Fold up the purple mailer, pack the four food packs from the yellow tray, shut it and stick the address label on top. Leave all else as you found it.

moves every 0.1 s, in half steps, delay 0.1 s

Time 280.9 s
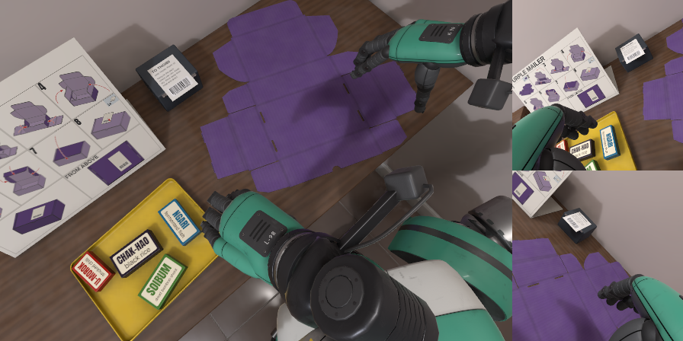C572 R553606322500600499421501562096t515488623i521606624m504606625r487607622l472604602e641605291 L501598263500600501579501439096t515512623i521394624m504394625r487393622l472396602e470584188

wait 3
R500502500e504494501 L500502500e499494496
Re507490502 Le496490495
R500500500e509486502 Le498484492
Re509486502 Le498484492
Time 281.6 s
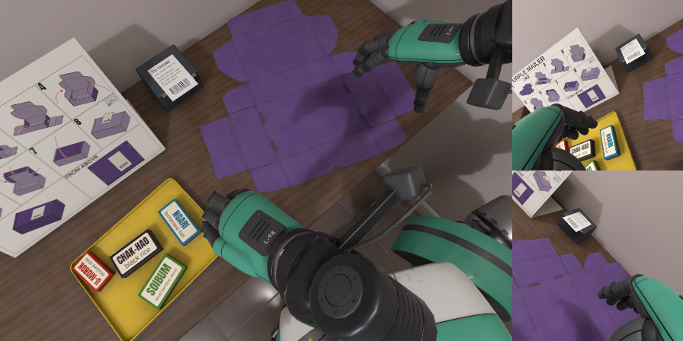C572 R553606322500600499421501562096t515488623i521606624m504606625r487607622l472604602e642603292 L501598263500600501579501439096t515512623i521394624m504394625r487393622l472396602e469582188

Re511484501 Le497480490
Re513480500 L498502501e497478488
Re514476498 Le497474488
R500502500e516474497 Le498472486
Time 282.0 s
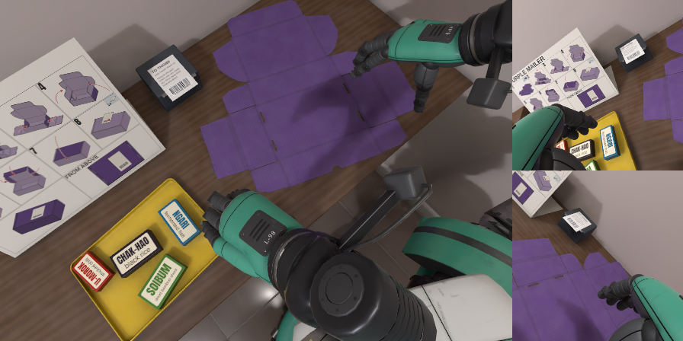C572 R553606322501600499421501562096t515488623i521606624m504606625r487607622l472604602e644601292 L500598263500600501579501439096t515512623i521394624m504394625r487393622l472396602e469579186

Re517470495 Le500468485
R501502502e517466495 Le500466485
Re519462492 L499502498e500464485
Re519458492 Le500464485
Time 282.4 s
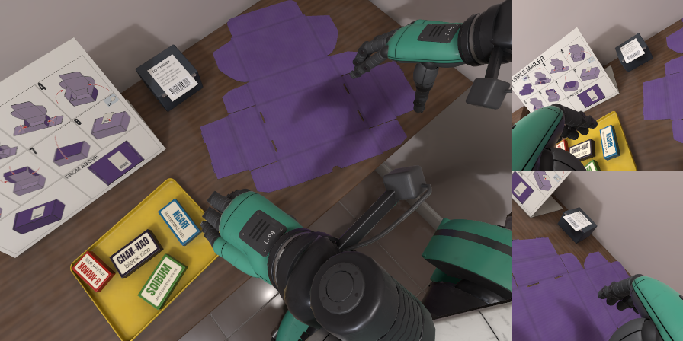C572 R553607322501600499421501562096t515488623i521606624m504606625r487607622l472604602e647595291 L500598263500600501579501439096t515512623i521394624m504394625r487393622l472396602e469573183

Re518454491 Le502462487
R500500500e518452491 Le502462487
R501500502500502500500e516450491 Le503462489
Re515450494 Le505462488
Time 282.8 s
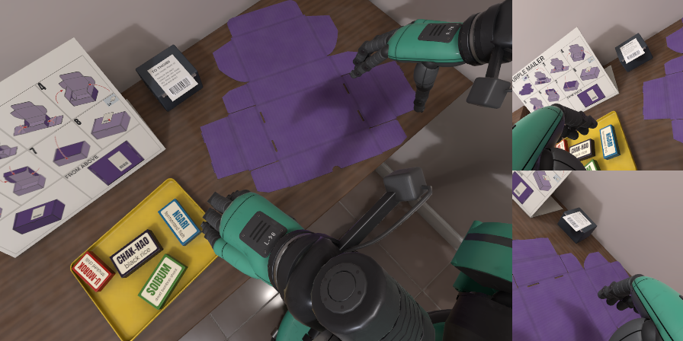C572 R553607322501600499421501562096t515488623i521606624m504606625r487607622l472604602e652583289 L500598263500600501579501439096t515512623i521394624m504394625r487393622l472396602e470563180

Re515452494 L502502499e505462490
Re513452494 Le505462490
Re512454497 L501500498e506464492
Re510454497 Le506464492
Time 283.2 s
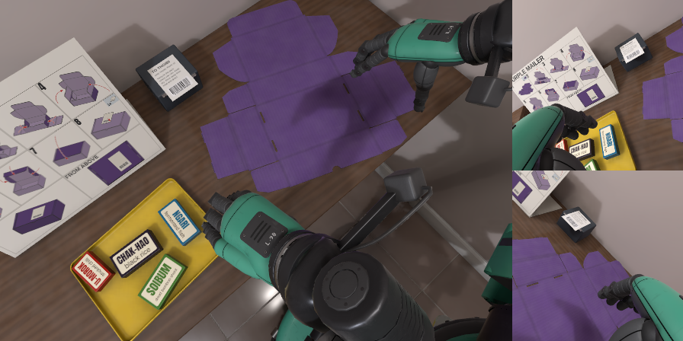C572 R553607322501600499422501562096t515488623i521606624m504606625r487607622l472604602e654574288 L501598263500600500579501439096t515512623i521394624m504394625r487393622l472396602e471555178

Re508456500 Le507466494
Re508456500 Le507466494
Re506458500 Le507466496
R500498500e505460503 Le505468496
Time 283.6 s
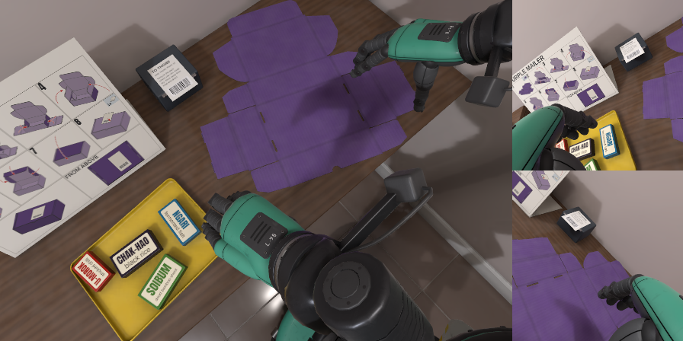C572 R553607322501600499422501562096t515488623i521606624m504606625r487607622l472604602e655565288 L500598263500600501579501439096t515512623i521394624m504394625r487393622l472396602e472548177

Re505462503 Le505468496
Re505462503 L502498499e508466498
R502500499e503464503 Le506468498
Re504464505 Le506468498
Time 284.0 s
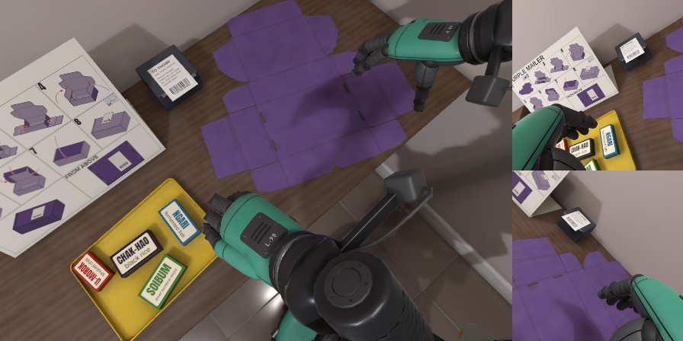C572 R553607322501600499422501562096t515488623i521606624m504606625r487607622l472604602e656558289 L501598263500600501579501439096t515512623i521394624m504394625r487393622l472396602e474542177

Re502462506 L499498498e506466498
R500498500e500466506 Le506468500
Re500474506 Le506474500
Re499480504 Le504480501
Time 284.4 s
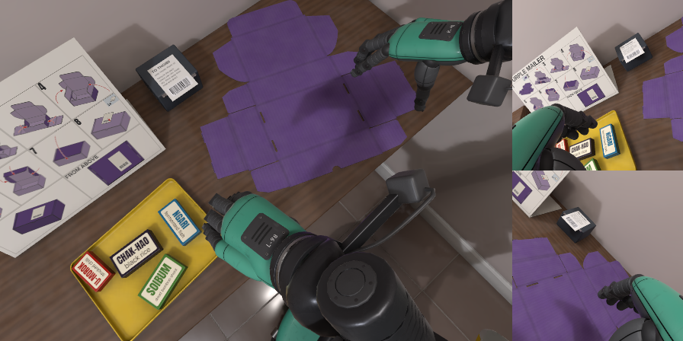C572 R554606322501600499422501562096t515488623i521606624m504606625r487607622l472604602e656551290 L501598263500600500579501439096t515512623i521394624m504394625r487393622l472396602e475536177

Re501484502 Le502484501
Re501486502 Le502488499
R500496500 L500496500
Re500492500 Le502492499
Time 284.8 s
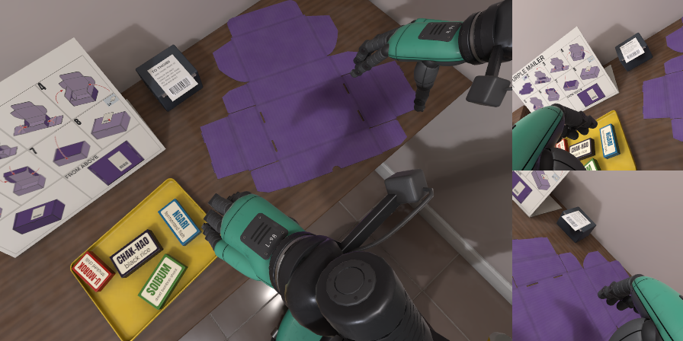C572 R553606322501600499422501562096t515488623i521606624m504606625r487607622l472604602e656548291 L500598263500600501579501439096t515512623i521394624m504394625r487393622l472396602e475533177

Re500494500 Le502494499
hold
hold
hold
R500504500 L502504499e486534502
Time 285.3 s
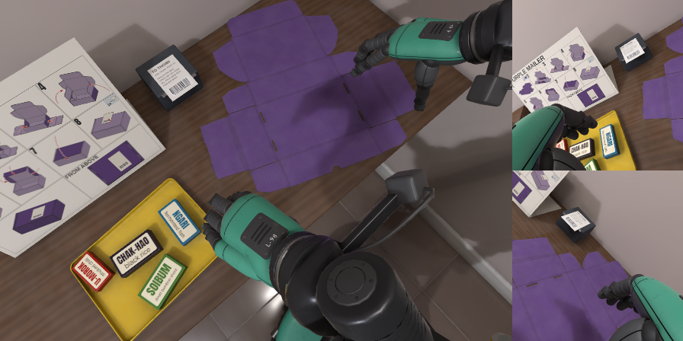C572 R553606322501600499422501562096t515488623i521606624m504606625r487607622l472604602e656548291 L501598263500600501579501439096t515512623i521394624m504394625r487393622l472396602e476533177

R500518500e496498499 L502520499e467604508
R498536501e491500498 L501536502499502498500e458664514
R498544501e490504495 L498544501e468686518
R498534501e493506490 L498534501500500500500e484674523
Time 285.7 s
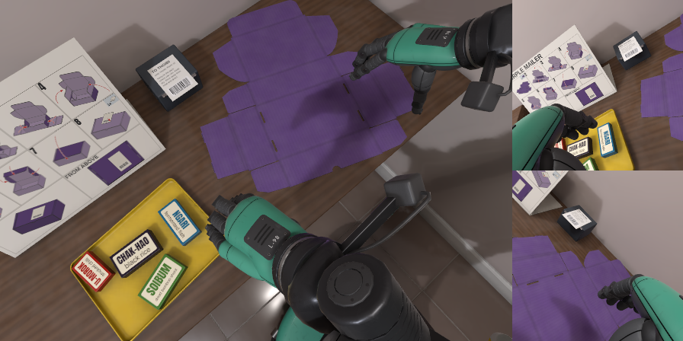C572 R554610322501600499422501562096t515488623i521606624m504606625r487607622l472604602e655547291 L501602263500600500579500439096t515512623i521394624m504394625r487393622l472396602e471550178

Re497496488 Le500644523
R503498497 Le509588516
hold
L503496497501500502500
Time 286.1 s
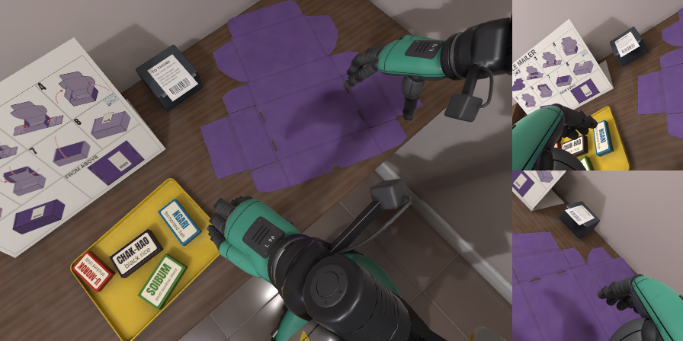C572 R553614322500600499422501562096t515488623i521606624m504606625r487607622l472604602e654547289 L500606263500600500579500439096t515512623i521394624m504394625r487393622l472396602e469579182

R500502500
L498500501
B500500498
B500500490
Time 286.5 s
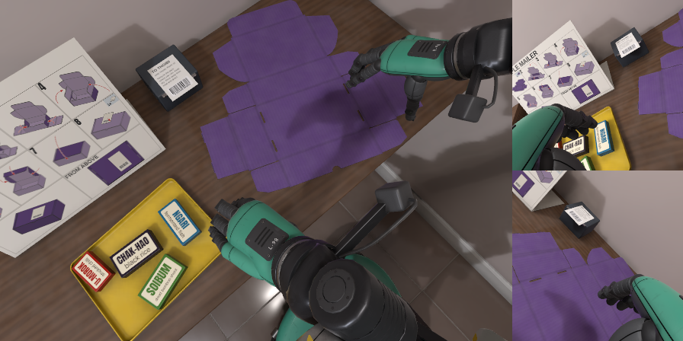C572 R553614322500600499422501562096t515488623i521606624m504606625r487607622l472604602e654547289 L501606263500600500579500439096t515512623i521394624m504394625r487393622l472396602e470579182

B500499477
B499499462
B499498449
B498498437
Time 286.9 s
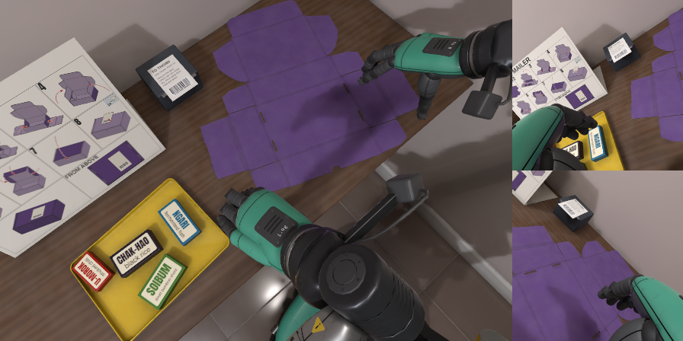C572 R564614324501600499427501568096t515488623i521606624m504606625r487607622l472604602e664547282 L506606269500600500574500433096t515512623i521394624m504394625r487393622l472396602e470579193

B498498429
B498498423
B499498420
B498498419
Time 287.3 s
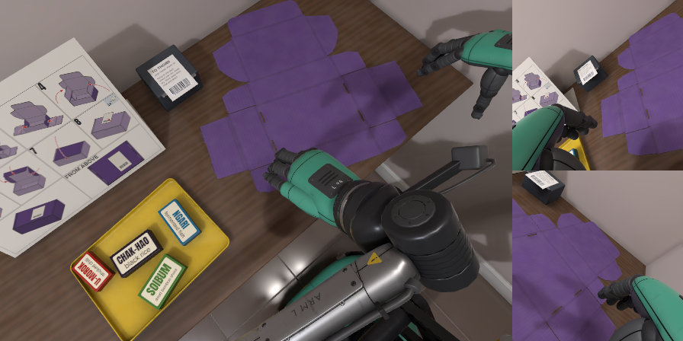C572 R592614324500600499441501581096t515488623i521606624m504606625r487607622l472604602e682547262 L525606282500600500560501420096t515512623i521394624m504394625r487393622l472396602e474579216

B498498422
B498497428
B499498437
B499498447
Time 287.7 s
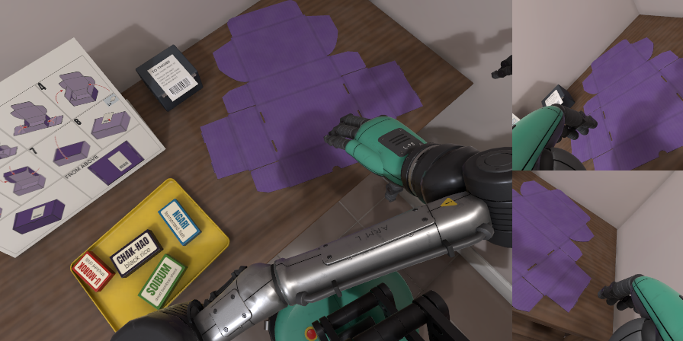C572 R621614319500600499460501592096t515488623i521606624m504606625r487607622l472604602e696547240 L547606292500600500541500409096t515512623i521394624m504394625r487393622l472396602e482579237

B499499460
B499499475
B500500489
hold
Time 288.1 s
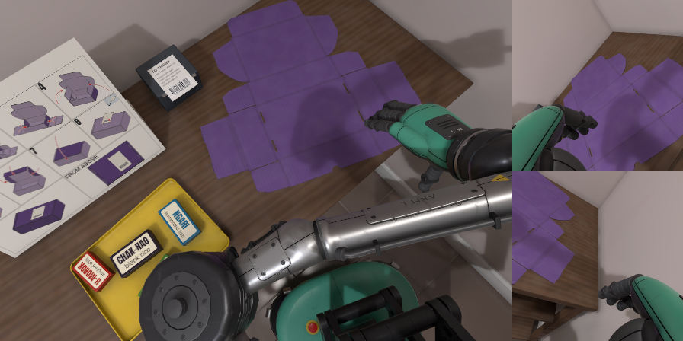C572 R634614314500600499469501595096t515488623i521606624m504606625r487607622l472604602e700547231 L558606294500600500532501405096t515512623i521394624m504394625r487393622l472396602e487579245

hold
hold
hold
R497500503 L494500502m500501500r500501500
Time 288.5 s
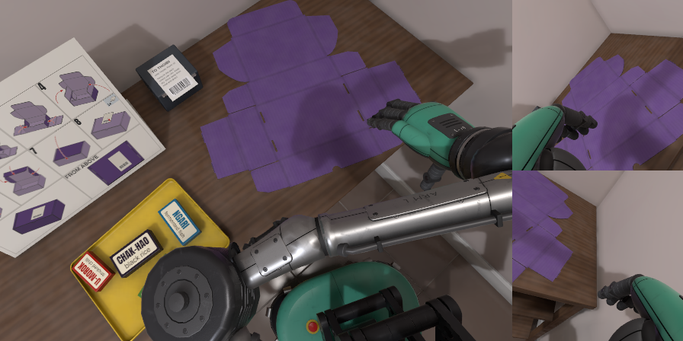C572 R634614314500600499469501595096t515488623i521606624m504606625r487607622l472604602e700547231 L557606295500600500532500405096t515512623i521394624m504394625r487393622l472396602e487579245

R474508526 L462512520t500494501i500506501m500506500r500506500l500504502
R451516552500498500500 L424524539498500499500t500489501i500511501m500512500r500512500l500509504
R434522567498498501500 L399532553496498499500t500488501i500512501m500512500r500512500
R435522569 L397534555495498497500t500487500i500512500m500512500r500512500l500504502
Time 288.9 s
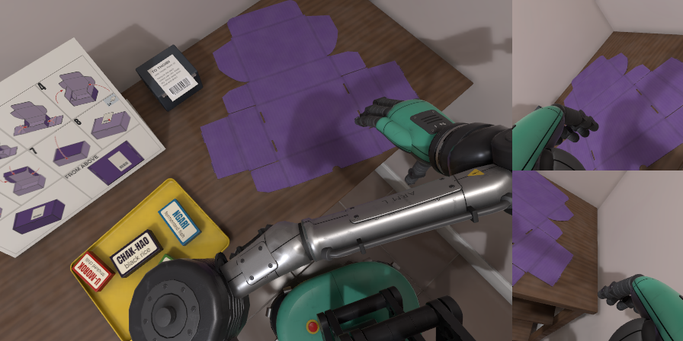C572 R628617321500600499468501595096t515488623i521606624m504606625r487607622l472604602e699563245 L548609299500600499532499405085t515503624i521404626m504403625r488403622l472402605e479581239

R437522569e448654592 L399532553i500507500m500507500r500506500l501505503
R436522567499498498500e431626585 L400530550498498499500t500489500i500505500m500503500r500506500l501507503
R434520567 L400530550t500498500i500501500m500502500r500502500l500509502
R434520567 L400530550498498499500t500496500i500502500r500504500
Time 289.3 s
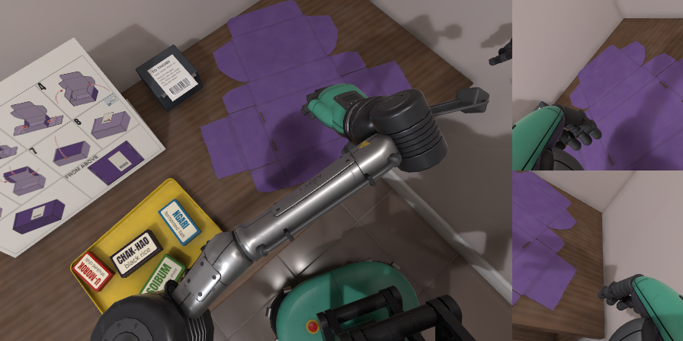C572 R615621334500600497468503595096t515488623i521606624m504606625r487607622l472604602e687589262 L528615310501600496533496406064t515491624i521413626m504411625r488412622l473410609e472583231

R435522569502498499500 L398532551t501481498i500510499m500506499l500502500e481502478
R435522569 L399530553498498499500t499500500i500501500m500502500r500502500e487498485
R435522569502498499500 L400532550t500505500i500499500m500502500r500501500
R435520569502498499500 L402530550498498499500i500497500
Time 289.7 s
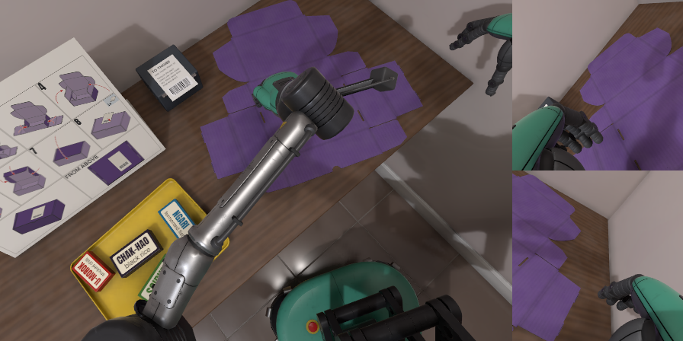C572 R603625346501600496467504594096t515488623i521606624m504606625r487607622l472604602e674597271 L510621319502600494534494406048t516480624i521419625m504416625r488415622l472413609e469583228

R434520567 L400532550t500504500
R437522569502498499500 L401532552498498501500
R439528568 L403536552498500501500
R442536565502498499500 L408542548498500501500
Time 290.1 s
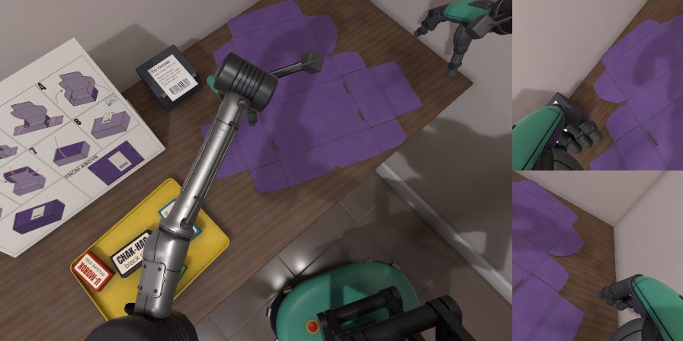C572 R588631361501600495465505594096t515488623i521606624m504606625r487607622l472604602e653600282 L487628330503600492535491407059t515490624i521416625m504416625r488415622l473413609e472584230

R456556548 L426564539498498501500
R472568533 L449580525
R488552516 L477560513
L495524504
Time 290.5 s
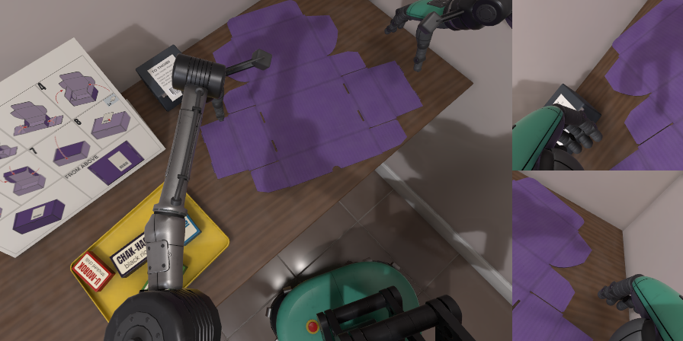C572 R580642370502600495465505593096t515488623i521606624m504606625r487607622l472604602e642601284 L473642337504599489535489407059t515490624i521416625m504416625r488415622l473413609e477588234

R502498501
hold
R502498501500500500500
hold
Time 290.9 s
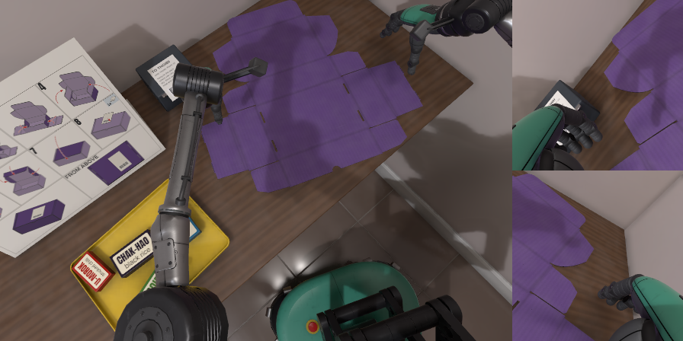C572 R580643370502600496465504593096t515488623i521606624m504606625r487607622l472604602e642601284 L473643337503599490535490407059t515490624i521416625m504416625r488415622l473413609e477588234

hold
hold
hold
L502496501
R502498499
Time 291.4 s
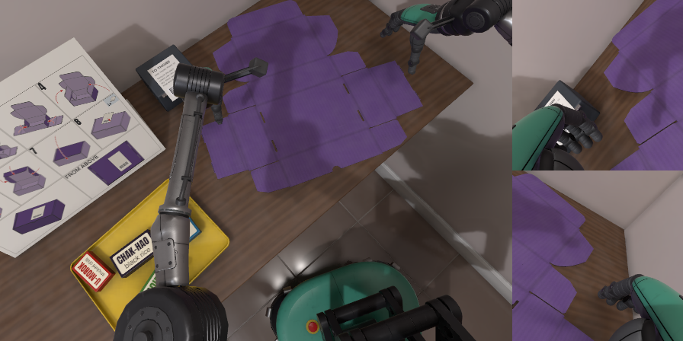C572 R580643370502600496465504593096t515488623i521606624m504606625r487607622l472604602e642601284 L473643337503599490535490407059t515490624i521416625m504416625r488415622l473413609e477588234

hold
hold
R499498498
hold
R501518504 L501518502
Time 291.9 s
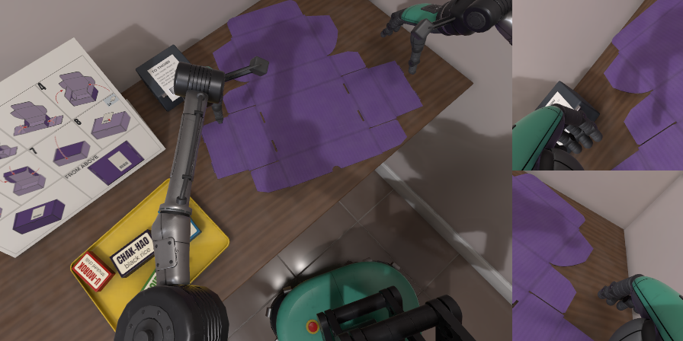C572 R580643370502600496465504593096t515488623i521606624m504606625r487607622l472604602e642601284 L473642338503599490535490407059t515490624i521416625m504416625r488415622l473413609e477588235

R501552510 L504552505499500498500e515512508
R500578515 L504578507499502498500
R500582515 L502582508
R501570512 L502570506
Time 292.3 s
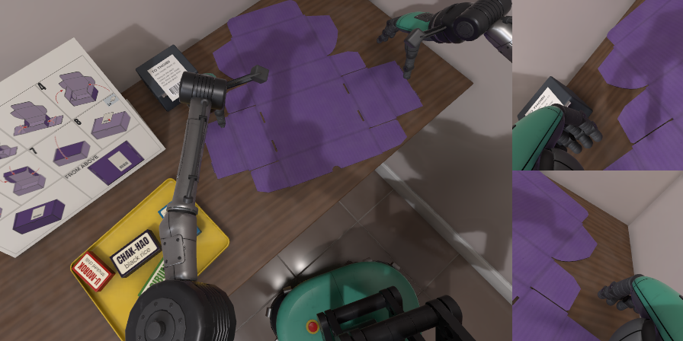C572 R580653372502600496464505593096t515488623i521606624m504606625r487607622l472604602e638604283 L474653339504599490534489407059t515490624i521416625m504416625r488415622l473413609e481592237

R501550504502502499500 L502550501
R500534500 L502534499
R502528499 L499528498
R500524500 L502522499
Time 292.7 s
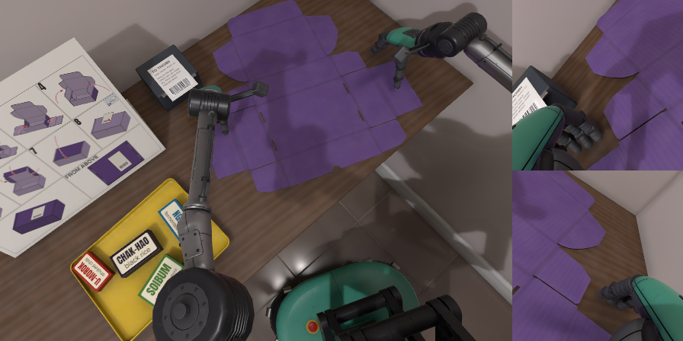C572 R580663373502600496465504594096t515488623i521606624m504606625r487607622l472604602e635606282 L474663339504599490534489407059t515490624i521416625m504416625r488415622l473413609e485595239

L500512500
hold
hold
hold
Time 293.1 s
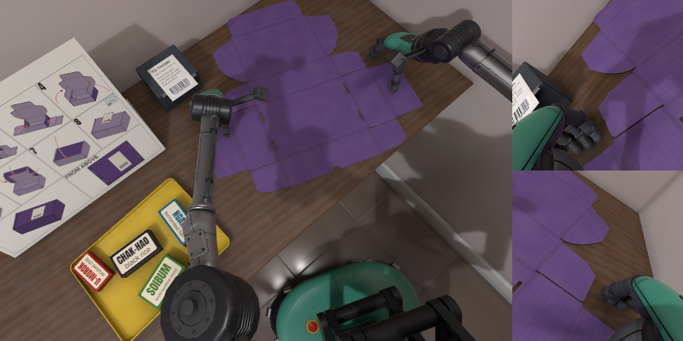C572 R580666373502600496465504594096t515488623i521606624m504606625r487607622l472604602e634606282 L474665339504599490534489407059t515490624i521416625m504416625r488415622l473413609e486596239

hold
hold
L498502501
R500500500
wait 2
R500500500
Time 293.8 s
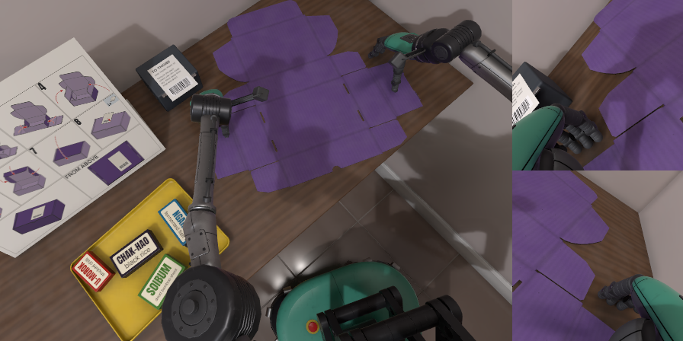C572 R580666373502600496465504594096t515488623i521606624m504606625r487607622l472604602e634606282 L474665340504599491534490407059t515490624i521417626m504416625r488415622l473413609e486596239

Li500498501
hold
R500502500
R500504500 L499504498
R500506500
R500504500
R500504500 Li500497499
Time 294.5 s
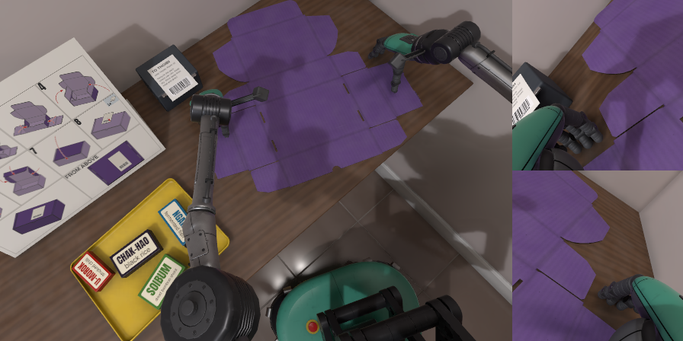C572 R580667373502600496465504594096t515488623i521606624m504606625r487607622l472604602e634606282 L474665340504599491534490407059t515490624i521417626m504416625r488415622l473413609e486596239

R498504501 L499506498
hold
Li500497500
hold
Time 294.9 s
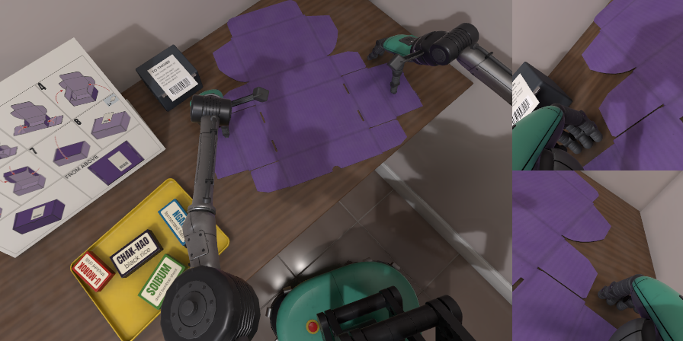C572 R580667373502600496465504594096t515488623i521606624m504606625r487607622l472604602e634607282 L474665339504599491534490407059t515490624i521416625m504416625r488415622l473413609e486596239

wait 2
R500504500 Lm500500501
hold
R500506500
R500506500
hold
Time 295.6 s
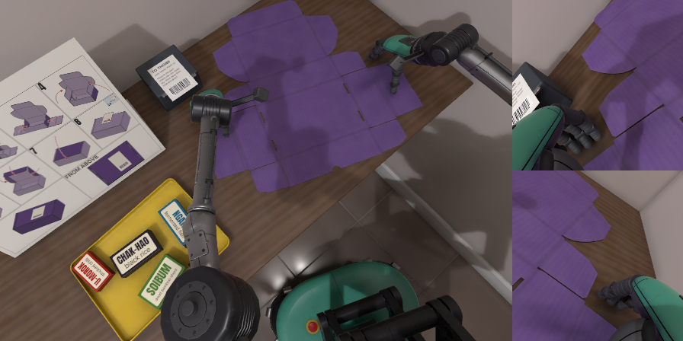C572 R580668373502600497465504594096t515488623i521606624m504606625r487607622l472604602e634607282 L474665339504600491534490407060t515490624i521415625m504416625r488415622l473413609e486596239

hold
B496498499
Li500500501 B485494499
Li500501501 B473490500
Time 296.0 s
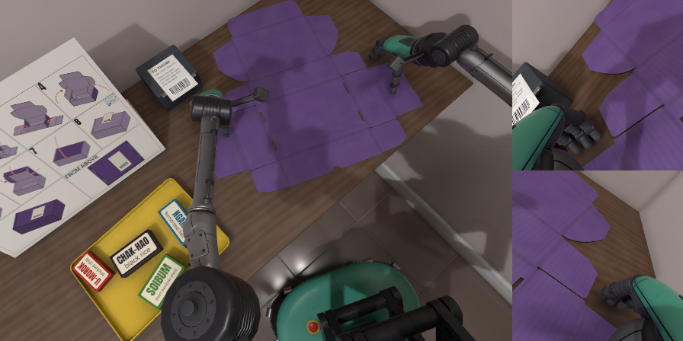C572 R581668372502600497465503594096t515488623i521606624m505610624r487607622l472604602e636607280 L475665339504600491535490407061t515490624i521413625m504415625r488415622l473413609e487596237

B467488500
Rm499494502 L507506490i500506500m500501500 B473490499
Rm499495502 Li500505500
Rm500498501
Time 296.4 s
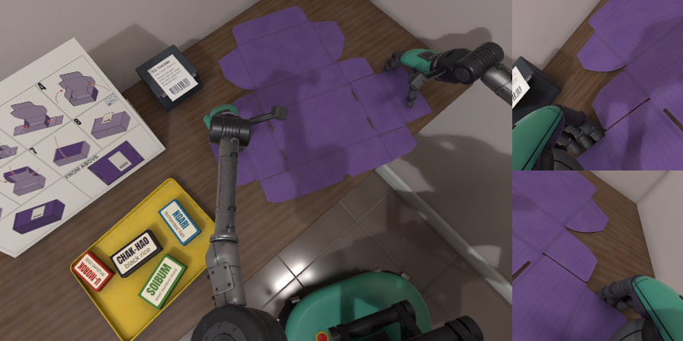C572 R590667362501600497465503594096t515488623i521606624m504606626r487607622l472604602e643607271 L484665328503600491534491407060t515490624i521416626m504416626r488415622l473413609e494596229

Rm500499500 Li500500499
R497506503 Li500499500
Li500494500
Rm501502500 Li500495500
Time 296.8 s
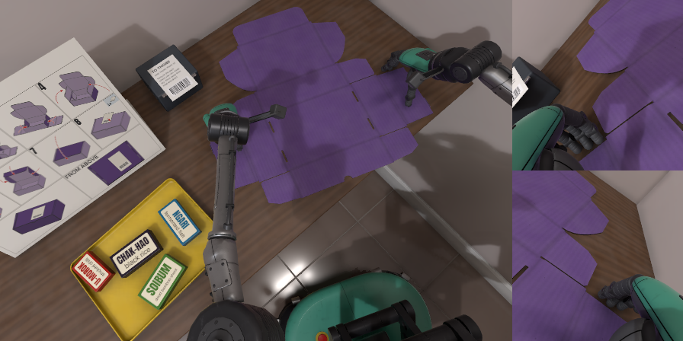C572 R589668363501600497465503594096t515488623i521606624m504606625r487607622l472604602e642607271 L482665330504600491534490407059t515490624i521418625m504416625r488415622l473413609e494596229

Rm501501500 Li500496500m500499500
hold
hold
R499502496500494500500 L508502477500494500500
